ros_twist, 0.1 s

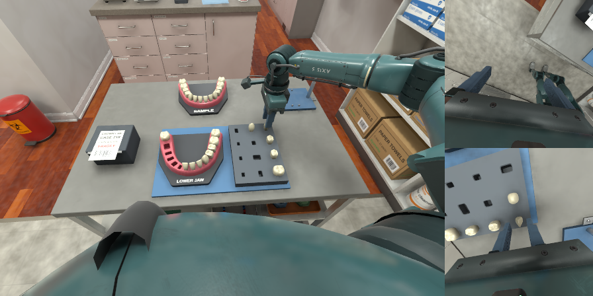R 514 -335 935, -1 1 -100, 96 -27 -1, 32. L 366 443 1153, 0 0 -100, 0 -100 0, 110. Base. Head -20 52. Camera 100 -25 1408, 58 -21 -79, -34 -94 0

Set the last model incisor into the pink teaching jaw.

right_twist: {linear: {x: -0.001, y: -0.005, z: -0.074}, angular: {x: 0.00, y: 0.00, z: 0.00}}
right_gripper: {position: 0.032}
left_twist: {linear: {x: 0.000, y: 0.000, z: 0.000}, angular: {x: 0.00, y: 0.00, z: 0.00}}
left_gripper: {position: 0.110}
cmd_vel: {linear: {x: 0.000, y: 0.000}, angular: {z: 0.00}}
head: {pan: 0.00, tilt: 0.00}
